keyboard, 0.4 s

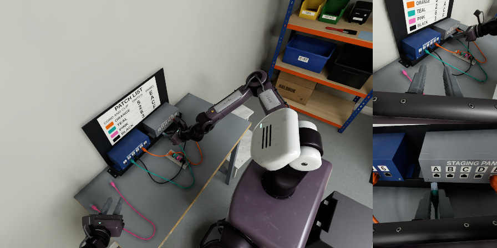R -154 892 681, -72 56 41, 50 0 87, 13. L -299 732 267, 3 39 92, 100 0 -4, 30. Base. Camera 965, -4 76 64, 100 6 0

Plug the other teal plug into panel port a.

R> a5 f1 w5 k1 l2 x12
